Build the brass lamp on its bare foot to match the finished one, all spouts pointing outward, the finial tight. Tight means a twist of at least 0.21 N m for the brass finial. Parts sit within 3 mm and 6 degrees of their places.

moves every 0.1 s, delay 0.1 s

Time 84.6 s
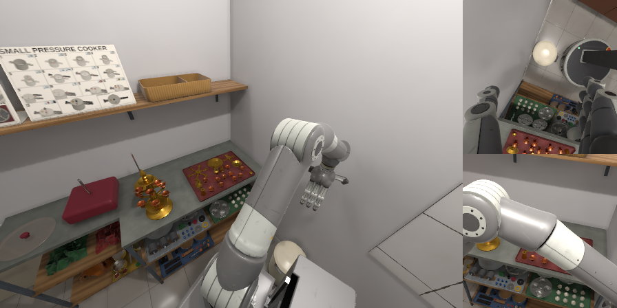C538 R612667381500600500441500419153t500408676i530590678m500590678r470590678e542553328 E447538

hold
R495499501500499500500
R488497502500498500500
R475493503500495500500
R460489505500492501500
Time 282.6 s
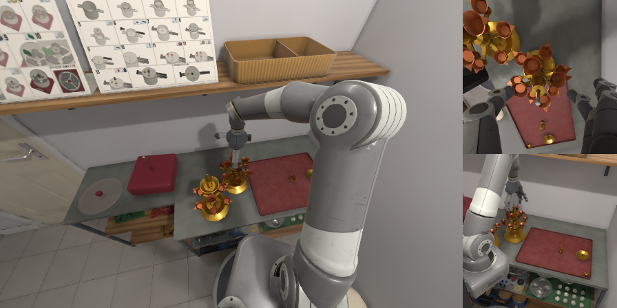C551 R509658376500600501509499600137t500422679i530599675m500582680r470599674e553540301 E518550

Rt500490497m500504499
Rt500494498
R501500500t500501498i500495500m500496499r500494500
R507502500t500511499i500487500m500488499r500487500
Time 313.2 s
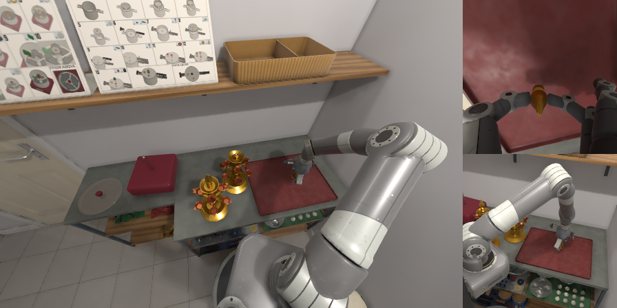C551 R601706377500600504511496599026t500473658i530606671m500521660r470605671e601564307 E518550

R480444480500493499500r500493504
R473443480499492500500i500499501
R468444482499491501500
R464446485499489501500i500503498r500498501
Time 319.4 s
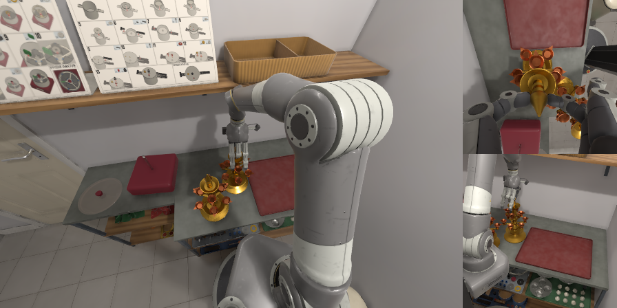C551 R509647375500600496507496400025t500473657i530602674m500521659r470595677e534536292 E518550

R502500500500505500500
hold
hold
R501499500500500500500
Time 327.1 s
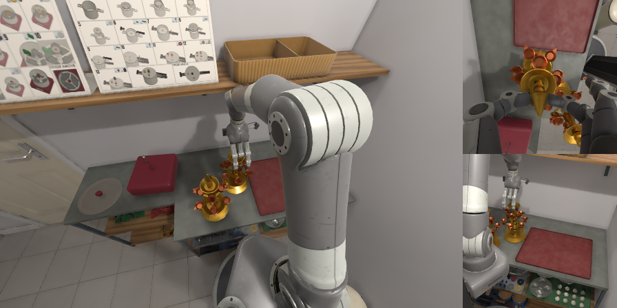C551 R509648375500600497516497401026t500473658i530595676m500522660r470596676e531536291 E518550

hold
R501499500500494500500t500507497m500491496r500499500
R501499500500488500500t500503499m500497499
R501499500500477500500t500499500m500501500r500501500
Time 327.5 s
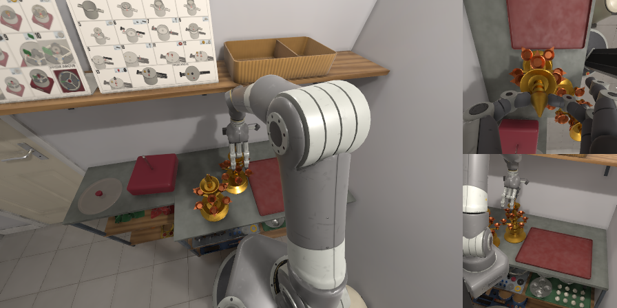C551 R509648375501600497519497402026t500473658i530595676m500522660r470595676e531536291 E518550

R501499500500467500500t500498500m500502500r500501500
R502499499500457500500t500498500
R501500499500450501500
R500500500500448500500
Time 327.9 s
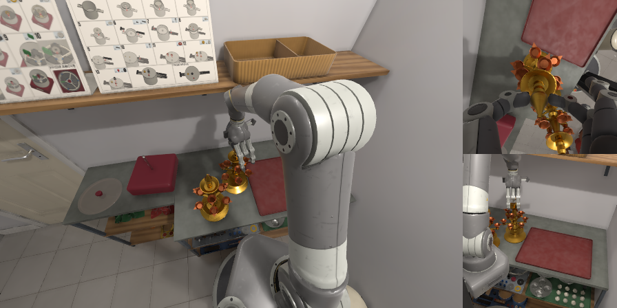C551 R509647375502600498568497427031t500471658i530595676m500525660r470596676e534535291 E518550

R500500500500448500500
R500500500500448500500t500500499
R501499500500448500500
R501499500500447500500
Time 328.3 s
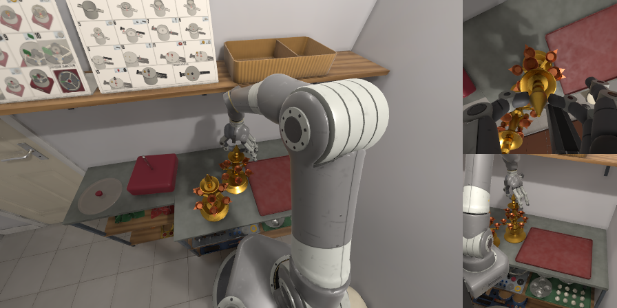C551 R509647375503600500600497499032t500470658i530595676m500525660r470596676e537535292 E518550

R500500501500448500500
R500500501500449500500
R500500500500449500500
R500500500500450501500
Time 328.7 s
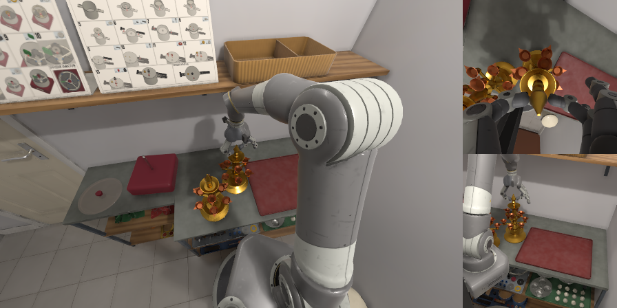C551 R509647376503600503571496571032t500470657i530595676m500525660r470596676e541534292 E518550

R500500500500450500500t500501500e513500503
R500500500500450500500
R499500500500451500500
R499500500500451500500
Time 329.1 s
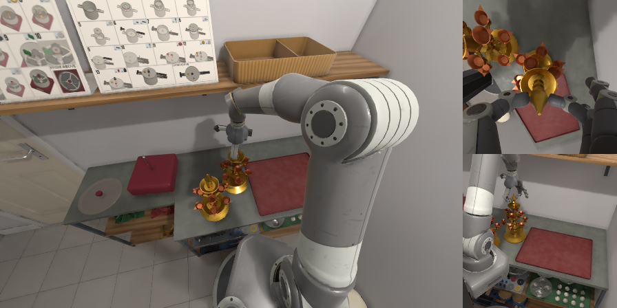C551 R509648376500600504501496600031t500470657i530595676m500525660r470596676e546535293 E518550

R500500500500450500500
R500500500500450500500t500501500i500511494m500501500r500511494
R500499499500450500500i500512494r500512494
R499499499500450500500m500501500
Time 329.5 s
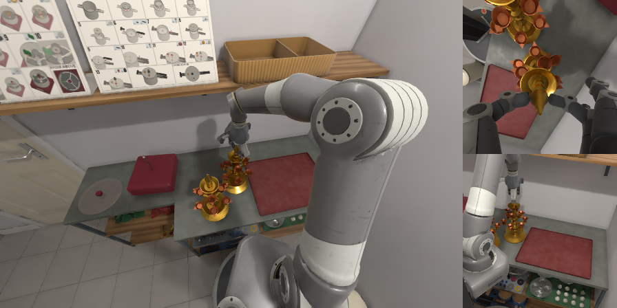C551 R508648376497600503431496572031t500471657i530600673m500525660r470601673e551535294 E518550

R500500499500451500500i500511494r500510494
R500501500500451500500i500508495r500507495
R500500500500450500500i500508494r500508494
R500500499500450500500i500507495r500506495
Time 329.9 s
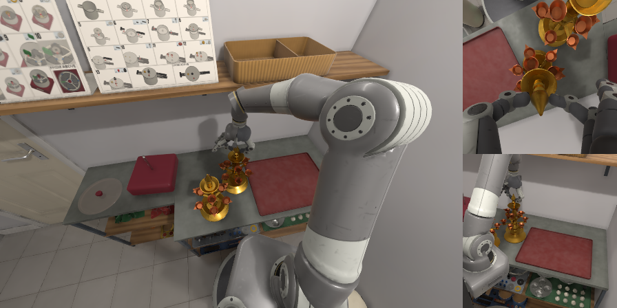C551 R508648376496600501400496504032t500471657i530612667m500526660r470613666e555537297 E518550

R501500500500450499500
R501500499500451499500i500506496r500505496
R500500499500452500500i500504497r500505496
R500500500500458500500i500503497
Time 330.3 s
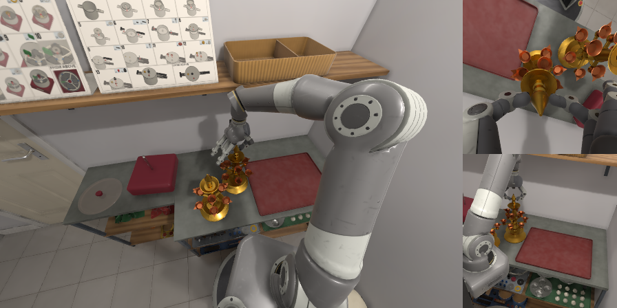C551 R509648375497600498425496434032t500471657i530621661m500526660r470619661e560540300 E518550

R500500500500467500500i500502498r500504497
R500500500500482500500i500504496
R500500500500495500500i500505496
hold
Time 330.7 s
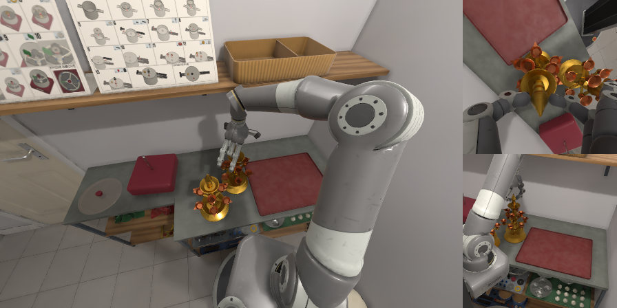C551 R509648375498600497458496409032t500471657i530620661m500526660r470624658e562541302 E518550

Ri500504496
Rt500504500m500496500r500501499
R500500500500502500500t500505500m500495500
R500500500500504500500t500500501m500495500e502501500
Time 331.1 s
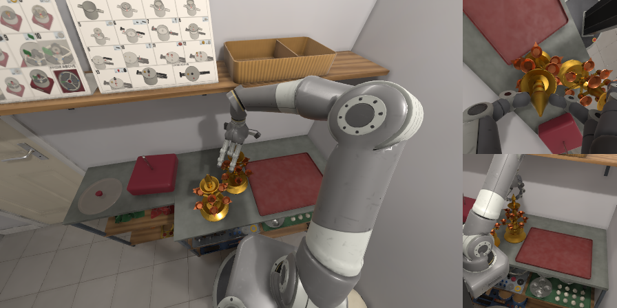C551 R509648375498600497457496410029t500472658i530624657m500525660r470624657e561541302 E518550

R500500499500508500500t500501499m500497498r500499501e502501500
R500500499500514500500t500504498i500495505m500493496r500494505
R500500500500524500500t500508496i500493506m500489494r500493506
R500500501500535500500i500493506m500489495r500492506
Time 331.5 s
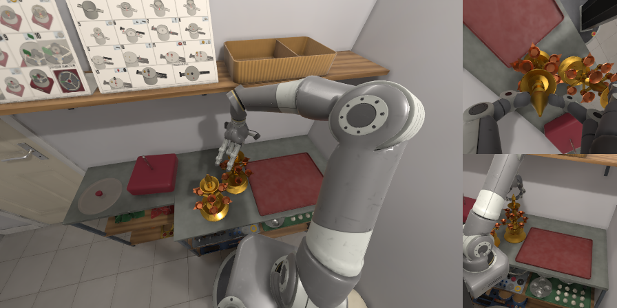C551 R509647375498600497442496419027t500473658i530623659m500523660r470622660e561540301 E518550

R500499501500543500500t500508497i500492506m500488495r500492506
R500499501500548500500i500492506r500492506
R500499501500550500500i500492506r500492505
R500499501500551500500i500492505r500492505
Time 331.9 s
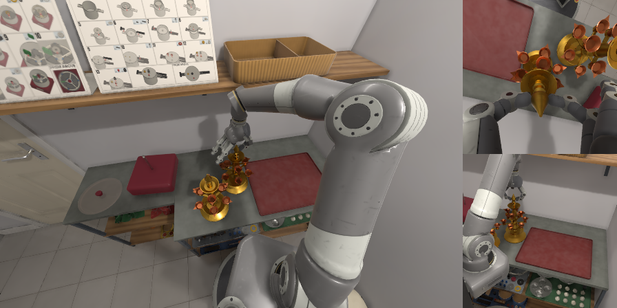C551 R508648375496600499404496473026t500474657i530613667m500523660r470612667e556538298 E518550

R500499501500551500500i500492505r500492505
R500499502500550500500i500493504r500492505
R501499502500549500500i500493504r500492505
R501499502500549500500r500493504
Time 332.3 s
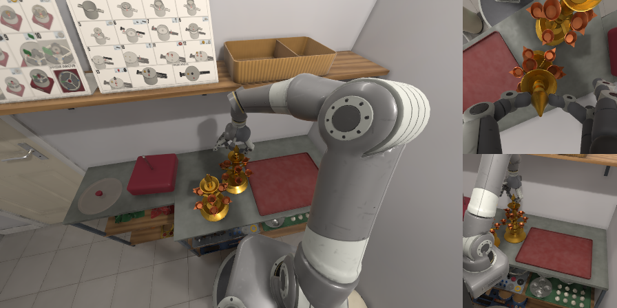C551 R508648375497600502413496548026t500474657i530604672m500523660r470602673e551536295 E518550

R501499502500549500500
R502499502500548500500i500497501r500498501
R502500502500548500500
R502500502500548500500i500497501
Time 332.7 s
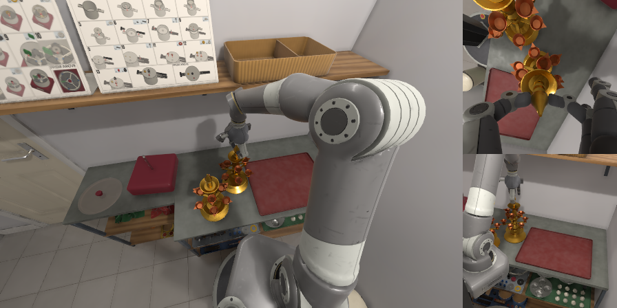C551 R508648376499600503469497595026t500474658i530599675m500523660r470597676e547535293 E518550

R503499501500548500500i500496501r500499500
R503499501500549500500
R503500501500550500500
R503500500500551500500r500498500
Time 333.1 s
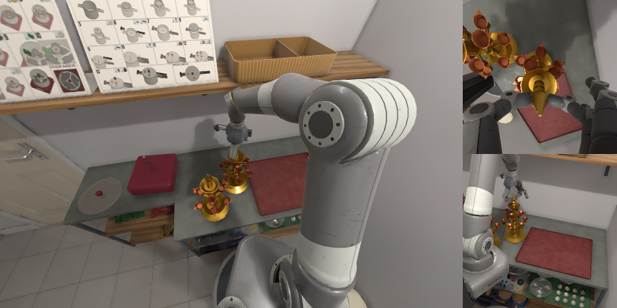C551 R509648376501600503542497591026t500474658i530594676m500523660r470596676e542534292 E518550

R503500500500551500500
R503500500500551500500
R503500499500551500500
R503500499499551500500
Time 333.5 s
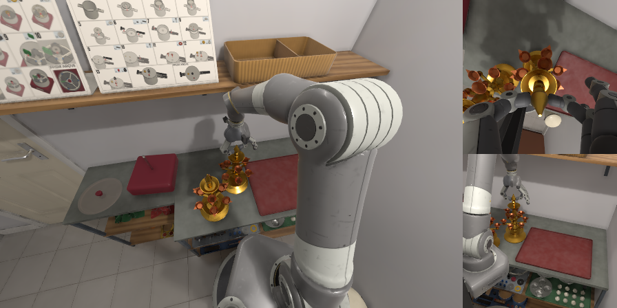C551 R509648376503600502594497534026t500473658i530594676m500523660r470594676e538535292 E518550

R503500499499552500500
R502500499500553500500
R502500498500553500500
R502500498500553500500
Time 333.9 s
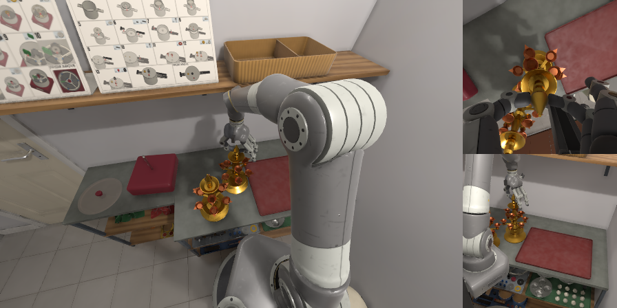C551 R509648375503600499590497456026t500473658i530594676m500523660r470594676e534535291 E518550

R501500499499553500500e495501500
R501499499499546500500
R501500499500536500500
R501500499500521500500
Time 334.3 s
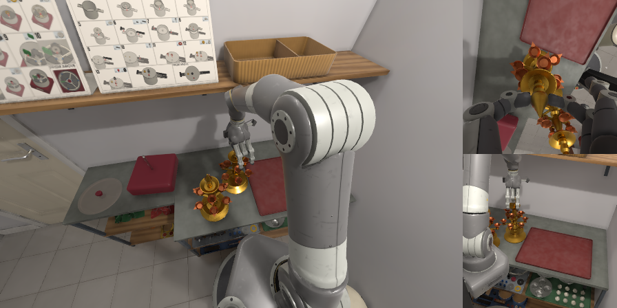C551 R509648375501600497536497407026t500473658i530594676m500523660r470594676e531536291 E518550

R501499499500508500500
hold
hold
R501500499500494500500t500507497m500490496
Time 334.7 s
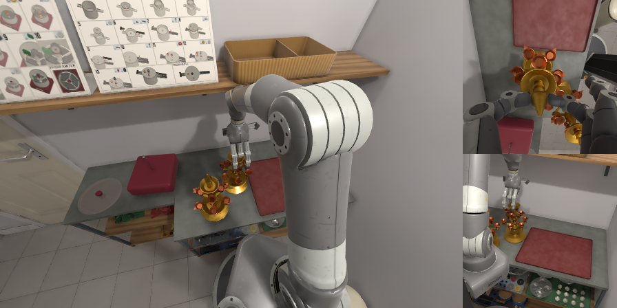C551 R509648375500600497523497403026t500473658i530594676m500523660r470594676e531536291 E518550

R501500499500488500500t500503499m500496499
R501499499500478500500t500499500m500501500
R501500499500467500500t500498500m500502500
R501500500500456500500t500498500
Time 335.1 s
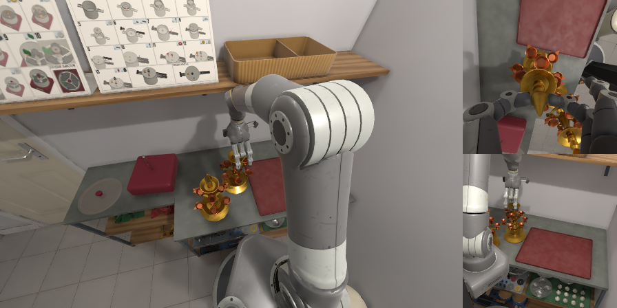C551 R509648375501600497547497412029t500472658i530594676m500524660r470594676e532536291 E518550

R500500500500449500500
R500500500500446500500i500504498m500502500r500504498
R500500500500446500500
R500499500500448500500
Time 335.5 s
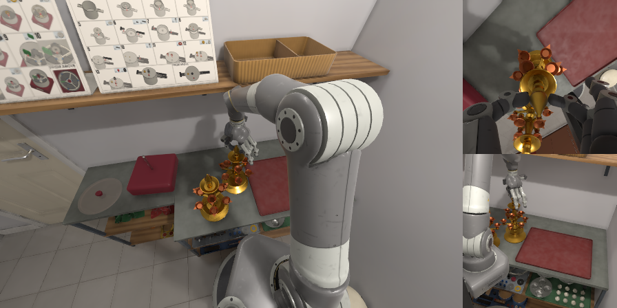C551 R509648375503600499596497471032t500470658i530596675m500525660r470596675e536535292 E518550

R501499500500449500500
R501499501500449501500t500501499
R500500501500449501500
R500500500500449500500
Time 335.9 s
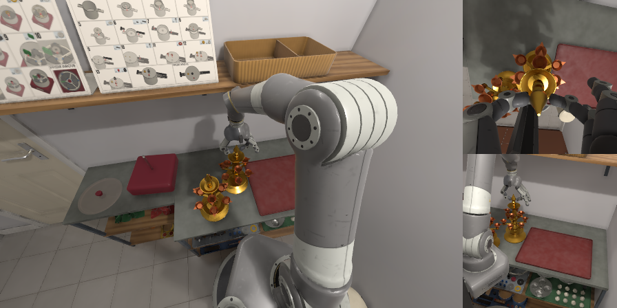C551 R509647376503600501588497548033t500470658i530598674m500526660r470598674e540535292 E518550

R500500500500449500500
R500500500500450500500
R500500501500451500500
R500500500500451501500
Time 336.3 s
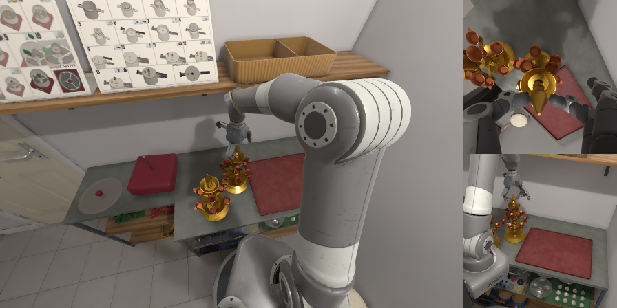C551 R509648376501600503529497596033t500470657i530598674m500526660r470598674e543535292 E518550

R500500500500451501500e514501503
R500500500500451500500
R500500500500452500500
R499500500500451500500i500504499r500504499
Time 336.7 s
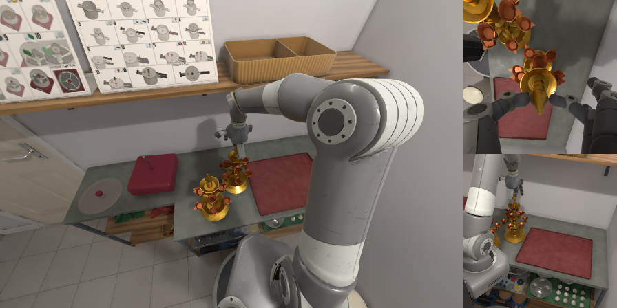C551 R509648376498600503455496589033t500471657i530598674m500526660r470598674e549535294 E518550

R500500499500451500500t500501501i500515492r500515492
R500500499500452500500i500512493r500512493
R500500500500452500500i500513492r500513492
R499500500500451500500i500511492r500511492
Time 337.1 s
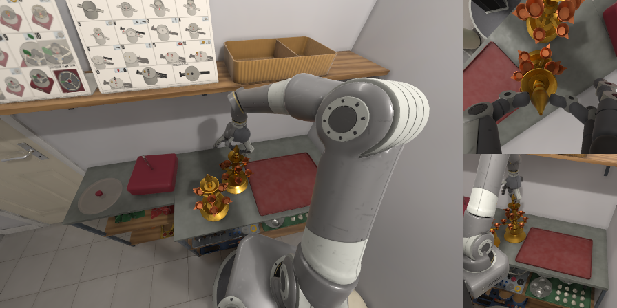C551 R508648376496600501406496535032t500471658i530610668m500526660r470610668e553537296 E518550

R500500499500450500500i500510493r500510493
R500500499500450500500
R500500499500450500500i500503497r500503497
R501500499500449500500i500501499r500501499
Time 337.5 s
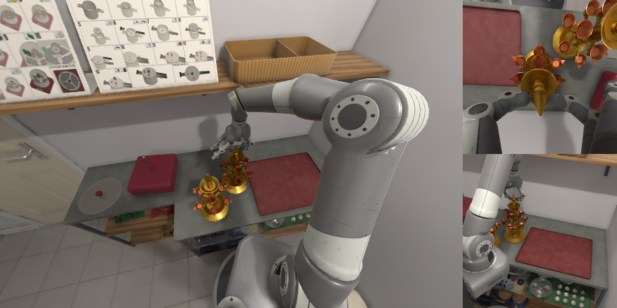C551 R508648375496600499409496459032t500471658i530622660m500526660r470622660e558539299 E518550

R501500500500453500500
R500500500500462500500e511506508
R500500500500474500500
R500500500500489500500
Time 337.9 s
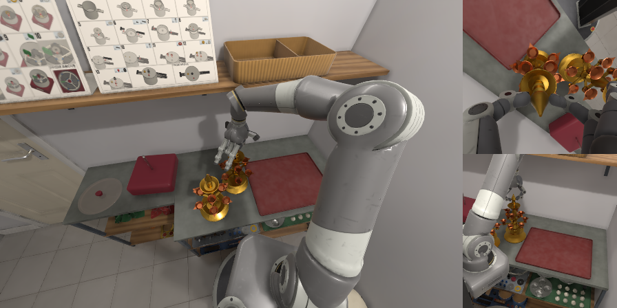C551 R509648375498600497452496412032t500471658i530622659m500526660r470622659e562541302 E518550

R500500500500498500500i500501500r500501500
Ri500501499r500501499
Ri500501499r500501499
R500500500500502500500t500505500i500501499m500495500r500501499
